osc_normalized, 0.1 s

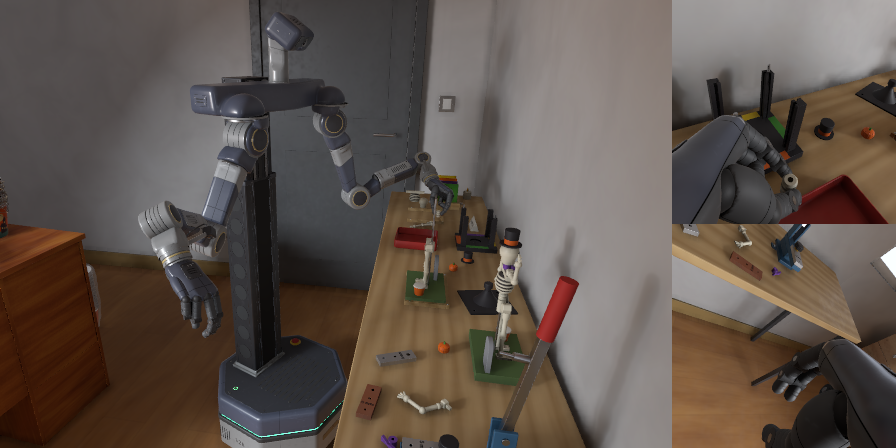R 335 -625 115, 5 -12 -99, 99 -9 6, 30, tips 15 24 124, 24 69 125, 6 70 125, -10 40 66, -22 39 60. L 448 383 107, 10 -68 -72, -99 -15 0, 3, tips 15 -35 124, 15 -62 125, 7 -45 63, -10 -43 56, -22 -42 51. Base. Camera 1013 -1157 648, -52 78 -35, 83 55 1

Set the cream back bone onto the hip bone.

[0.000, 0.000, 0.000, 0.000, 0.000, 0.000, 0.37, 0.000, 0.000, 0.000, 0.000, 0.000, 0.000, 0.000, 0.000, 0.000, 0.000, 0.000, 0.000, 0.000, 0.000, 0.000, 0.036, -0.126, 0.068, -0.002, -0.014, 0.017, 1.00, 0.000, 0.000, 0.000, 0.000, 0.000, 0.000, 0.000, 0.000, 0.000, 0.000, 0.000, 0.000, 0.000, 0.000, 0.000, 0.000, 0.000, 0.000]
